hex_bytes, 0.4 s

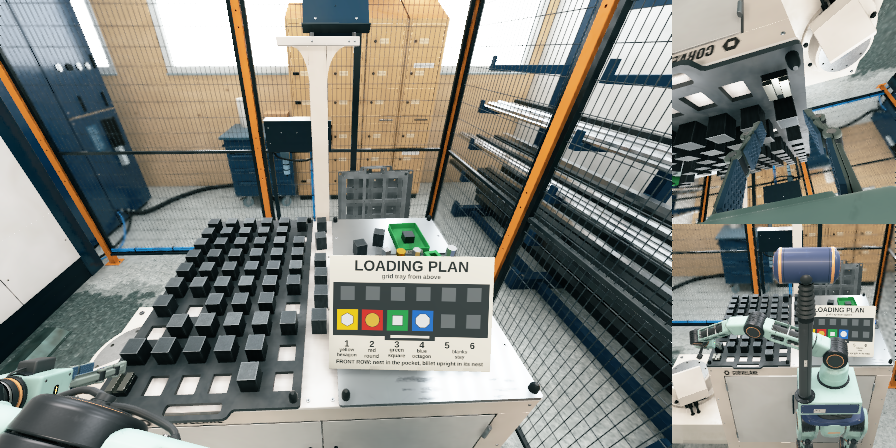R -532 605 332, -2 75 67, -100 1 -4, 63. Base. Camera 708, 0 54 84, 100 0 0

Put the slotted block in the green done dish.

82880D86881182B8178B8800800800
